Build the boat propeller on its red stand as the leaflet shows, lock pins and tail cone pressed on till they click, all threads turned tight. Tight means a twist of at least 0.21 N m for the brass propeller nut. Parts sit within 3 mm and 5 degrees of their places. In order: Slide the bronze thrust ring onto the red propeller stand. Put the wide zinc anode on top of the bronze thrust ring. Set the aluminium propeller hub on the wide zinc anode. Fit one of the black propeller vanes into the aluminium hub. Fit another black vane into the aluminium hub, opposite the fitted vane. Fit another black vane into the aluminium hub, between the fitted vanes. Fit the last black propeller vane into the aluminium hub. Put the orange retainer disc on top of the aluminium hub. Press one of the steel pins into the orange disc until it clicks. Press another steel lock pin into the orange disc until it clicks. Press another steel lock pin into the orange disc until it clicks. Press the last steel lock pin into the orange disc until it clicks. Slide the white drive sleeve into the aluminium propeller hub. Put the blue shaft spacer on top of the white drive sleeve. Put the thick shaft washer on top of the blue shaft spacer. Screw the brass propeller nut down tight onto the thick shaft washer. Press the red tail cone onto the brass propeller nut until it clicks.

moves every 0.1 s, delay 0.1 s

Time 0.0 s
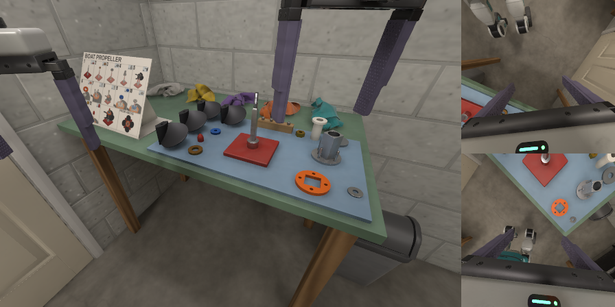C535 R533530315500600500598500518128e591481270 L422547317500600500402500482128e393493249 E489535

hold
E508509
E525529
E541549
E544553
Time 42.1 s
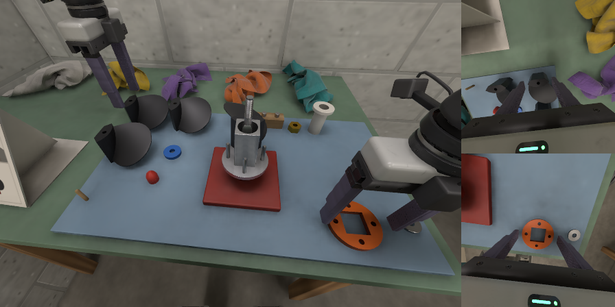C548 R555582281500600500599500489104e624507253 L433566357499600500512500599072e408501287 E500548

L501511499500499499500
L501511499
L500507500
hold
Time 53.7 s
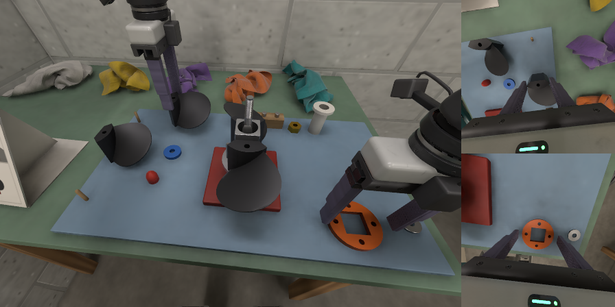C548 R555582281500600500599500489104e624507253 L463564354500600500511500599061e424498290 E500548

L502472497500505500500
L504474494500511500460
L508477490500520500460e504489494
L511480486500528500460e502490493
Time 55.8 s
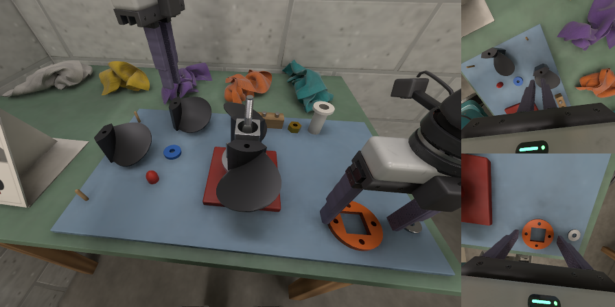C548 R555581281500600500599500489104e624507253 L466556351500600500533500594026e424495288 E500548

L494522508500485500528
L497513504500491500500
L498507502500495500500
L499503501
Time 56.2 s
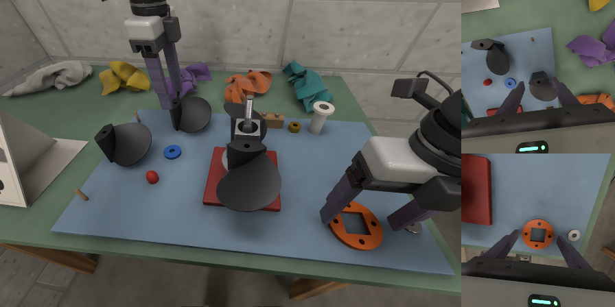C548 R555581281500600500599500489104e624507253 L463566354500600500511500599073e424499290 E500548

hold
hold
L501500500
hold
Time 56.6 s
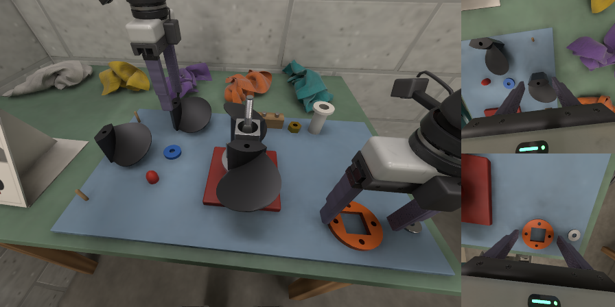C548 R555581281500600500599500489104e624507253 L463566354500600500509500600073e423499291 E500548

hold
L500506500500498500500
L500511499
L500510499
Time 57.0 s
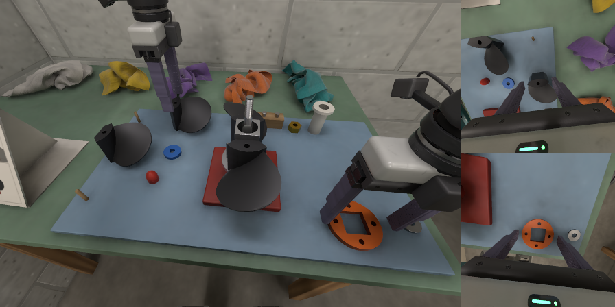C548 R555581281500600500599500489104e624507253 L463569354500600500507500600073e423500291 E500548

L500507500500499500500
hold
L500501500
hold
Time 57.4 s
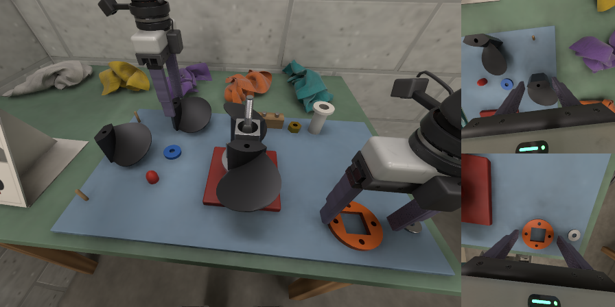C548 R555581281500600500599500489104e624507253 L463571354500600500507500600073e423500291 E500548

hold
L500500500501500499460
L500500500500500499460
L500500500500500500460
L500501500500500500460
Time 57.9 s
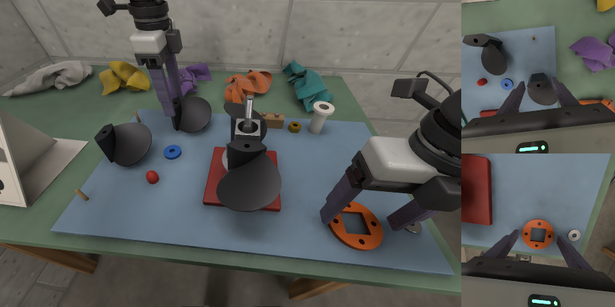C548 R555581281500600500599500489104e624507253 L463571354501600500506500600061e422500291 E500548

L500501500500500500490
L500501500500500500490
L500499500500500500490
L500491500
L500482500
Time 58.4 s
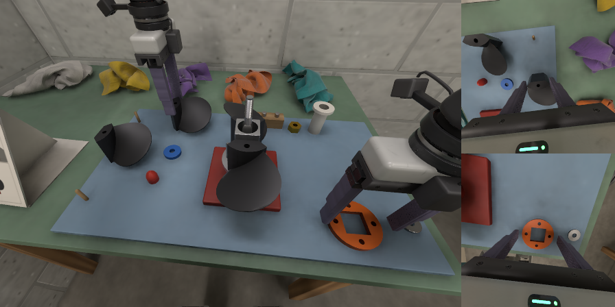C548 R555581281500600500599500489104e624507253 L463570354501600500506500600061e422500291 E500548

L500474500
L501471500500501500500
L503471498500506500500
L505473494500512500500
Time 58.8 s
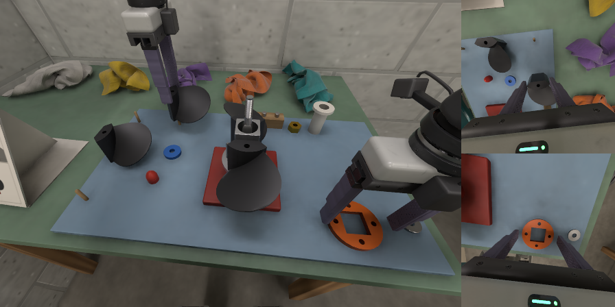C548 R555581281500600500599500489104e624507253 L463561354501600500507500600061e424497290 E500548

L508476489500521500500
L511480485500529500500
L513485484500533499500
L513488483500534499500
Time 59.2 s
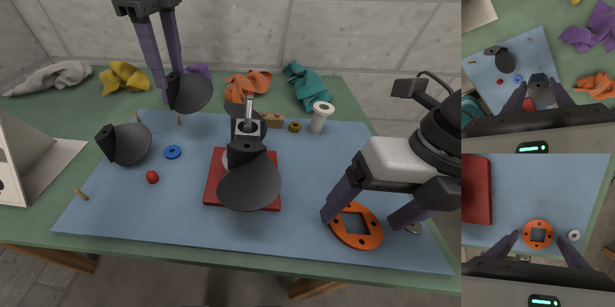C548 R555581281500600500599500489104e624507253 L467549349500600500543500590061e425493287 E500548

L513491482500534499500e497494496
L513491482499535500500e500494496
L514490482499535500500e501496497
L514491482499535499500e500498498
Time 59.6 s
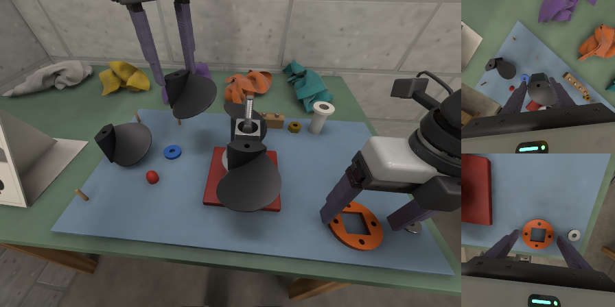C548 R555582281500600500599500489104e624507253 L473545341500600499583500556061e424491286 E500548

L513491482499535499500
L513490482499535500500
L513490483499535500500
L513491483499535500500
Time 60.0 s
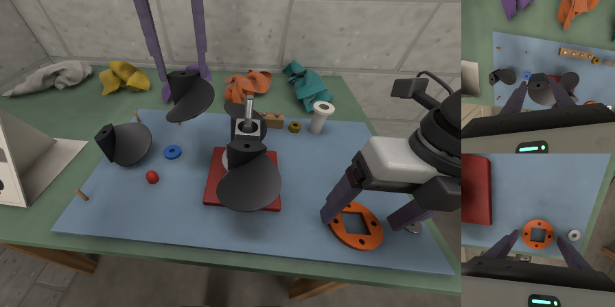C548 R555581281500600500599500489104e624507253 L478542334500600498599500512061e425490285 E500548

L513491483499535499500
L513491482499535500500
L513491482499535500500
L514491482499535500500
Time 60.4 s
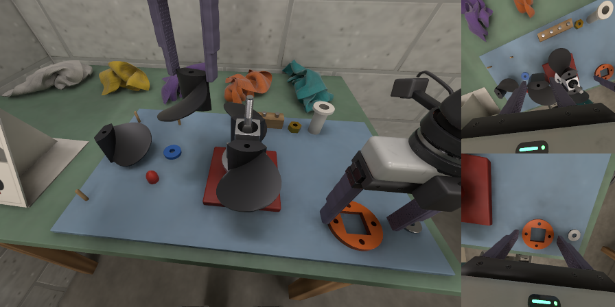C548 R555581281500600500599500489104e624507253 L484538326499600497591500459061e426490285 E500548

L514491483500535500500e507495497
L513490483500535500500e508489493
L513490482499535500500e508491494
L513491482499535500500e508491494
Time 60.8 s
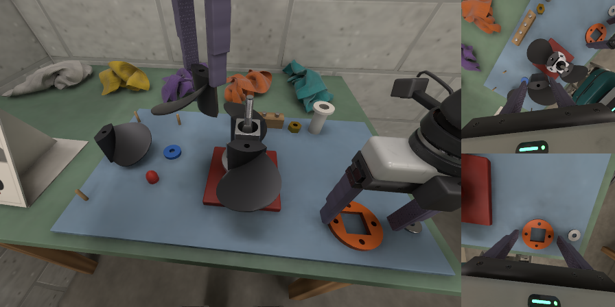C548 R555581281500600500599500489104e624507253 L490534319497600498557500418061e429487284 E500548

L512492484499534500500e508491493
L512495485500532500500e507495496
L510506487500525500500
L506516491500517500500
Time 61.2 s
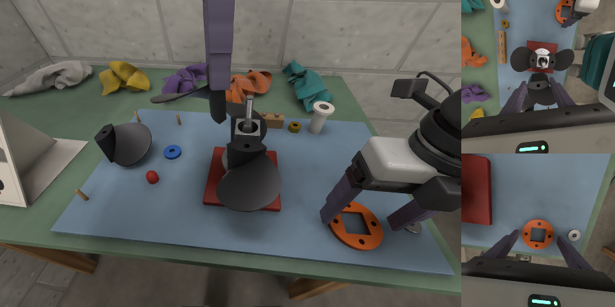C548 R555581281500600500599500489104e624507253 L496531311496600500503500400061e432485282 E500548

L503523496499509500500
L501525499
L500519500500500500500
L500510500
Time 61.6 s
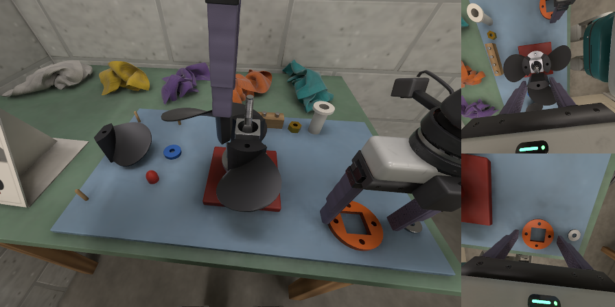C548 R555581281500600500599500489104e624507253 L497540309496600500491499400061e431488284 E500548

L500504500
hold
hold
hold
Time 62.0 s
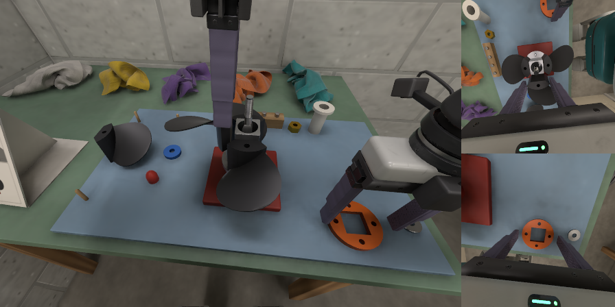C548 R555581281500600500599500489104e624507253 L497543309496600500492500400061e430489285 E500548

hold
L502501499501501501500
L505504499
L505506499
L502508500
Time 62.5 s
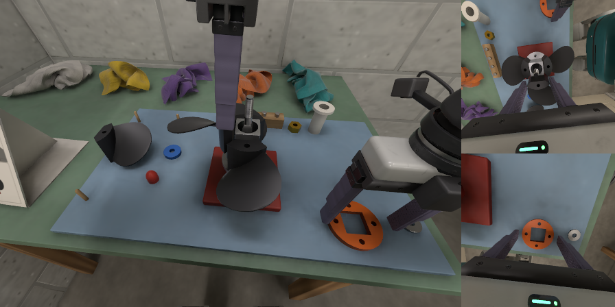C548 R555581281500600500599500489104e624507253 L498544309495600501491501400061e431489285 E500548

L500509500
L500510500
L500511500
L500511500
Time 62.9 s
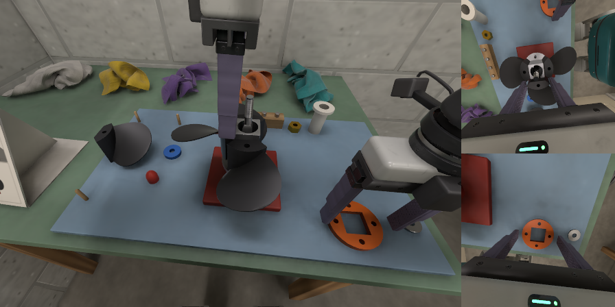C548 R555581281500600500599500489104e624507253 L499548309495600501491501400061e431490286 E500548

L500509499
L500506500
L500503500
hold
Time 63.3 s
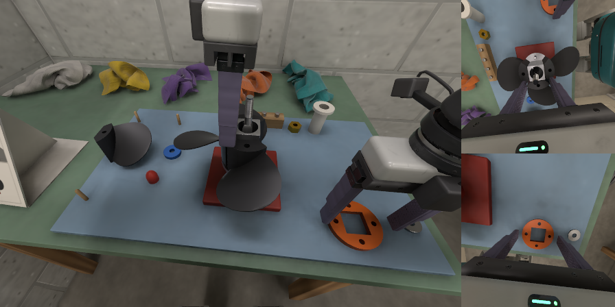C548 R555581281500600500599500489104e624507253 L499552309495600501491501400061e430492287 E500548

hold
L500501500501500500511
hold
hold
hold
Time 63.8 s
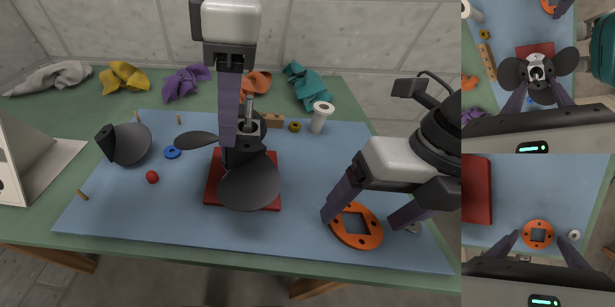C548 R555581281500600500599500489104e624507253 L499552309495600501491501400061e430492287 E500548

hold
hold
L500495500
L499486500
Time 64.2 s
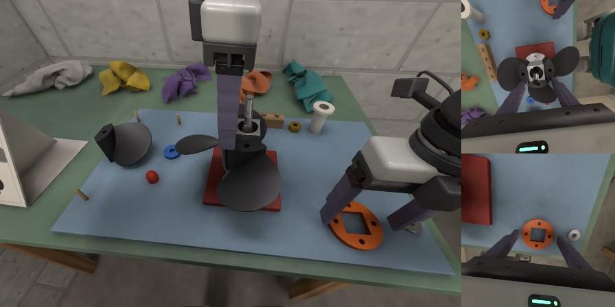C548 R555581281500600500599500489104e624507253 L499552309495600501491501400072e430491287 E500548

L489481503e492492493
L471484507e477495492
L456492511500500499500e463503493
L449504513499500499500e456510494
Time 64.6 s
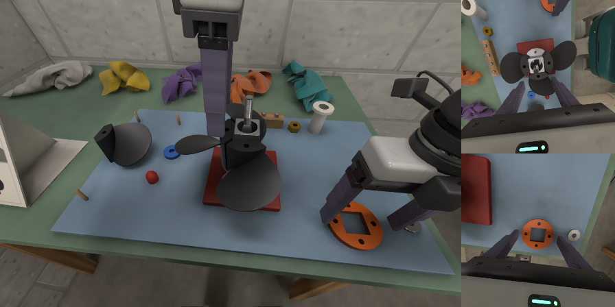C548 R555581281500600500599500489104e624507253 L490545311496600502491501400072e420490284 E500548

L447511513499500499500
L447513513
L447513513500501499500
L447513514
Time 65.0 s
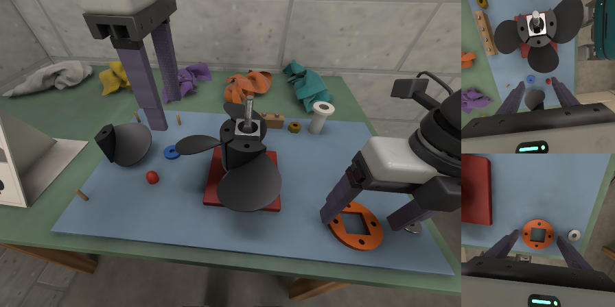C548 R555582281500600500599500489104e624507253 L467550317498600501491501400072e401498280 E500548

L446513514e466516484
L446513513499500500500e470515483
L449513512e473516484
L451515512500500500500e476518486
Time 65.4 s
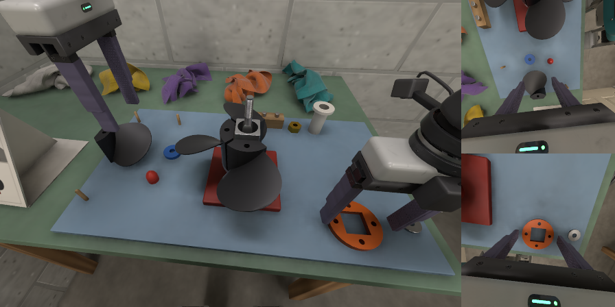C548 R555581281500600500599500489104e624507253 L443555323499600500490500401072e387505273 E500548

L462518510500500500500e482515489
L479522505500500500500
L493520502
L499513501
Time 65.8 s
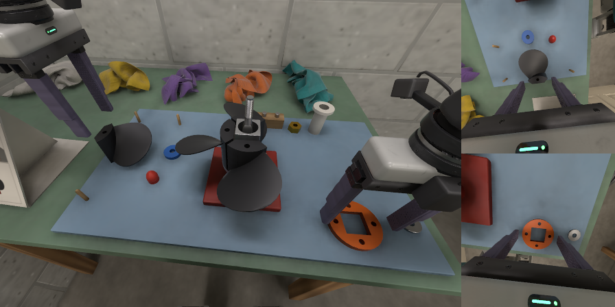C548 R555582281500600500599500489104e624507253 L430564326500600500490500401072e381511270 E500548

L500506500
L500503500
hold
hold
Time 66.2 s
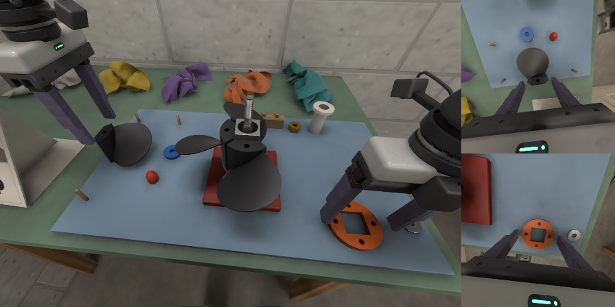C548 R555582281500600500599500489104e624507253 L429566326500600500490500401072e381512270 E500548

hold
L500506500
L500511500
L500511500499500500500
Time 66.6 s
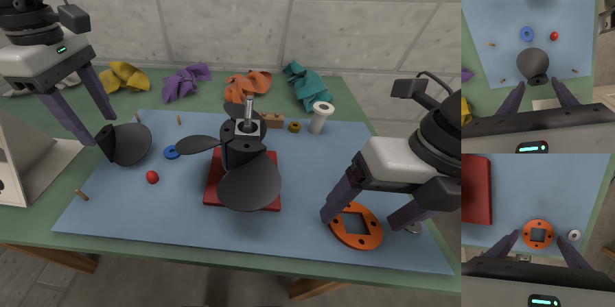C548 R555582281500600500599500489104e624507253 L429569326500600500490500401072e380513270 E500548

L501507500
hold
hold
L500500500500500500460
L500500500500500500460
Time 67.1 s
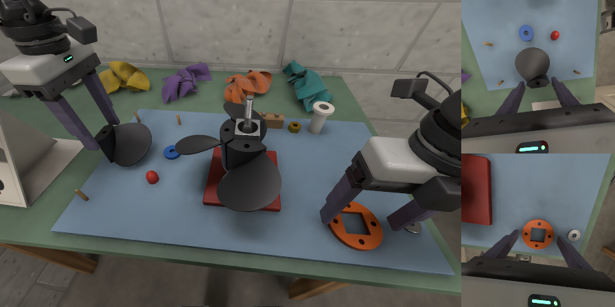C548 R555582281500600500599500489104e624507253 L430571326500600500490500401072e380514271 E500548

L500500500500500500460
L500500500500500500460
L500500500500500500490
L500500500500500500490
L500500500500500500490
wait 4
L500489500
